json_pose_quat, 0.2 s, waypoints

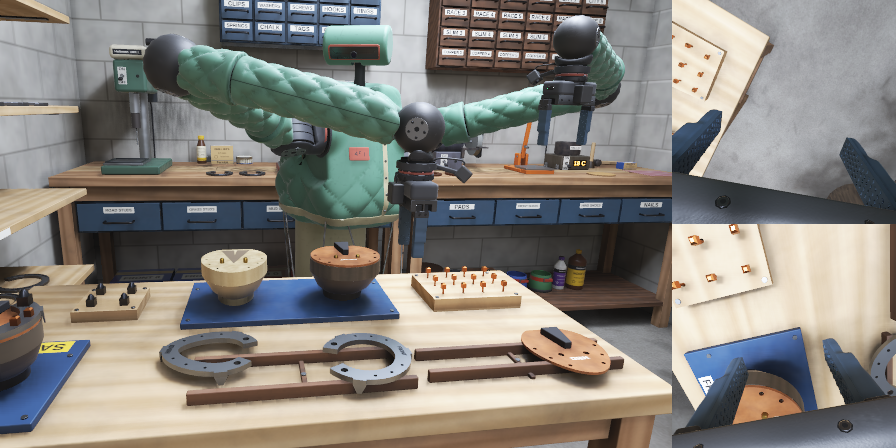R 781 -267 958, -1 0 -100, 96 -28 -1, 70. L 735 148 1140, 0 0 -100, 0 100 0, 110. Base. Camera 1479 -757 1198, -87 42 -24, 43 90 2
{"right": {"position": [0.781, -0.267, 0.958], "rotation": [0.002, -0.801, -0.599, 0.006], "gripper": 0.070}, "left": {"position": [0.735, 0.148, 1.140], "rotation": [0.001, 0.000, -1.000, -0.001], "gripper": 0.110}, "base": [0.000, 0.000, 0.000]}

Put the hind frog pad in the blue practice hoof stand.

{"right": {"position": [0.827, -0.234, 0.950], "rotation": [0.001, -0.800, -0.600, -0.001]}, "left": {"position": [0.735, 0.146, 1.142], "rotation": [0.000, 0.000, -1.000, -0.001]}}
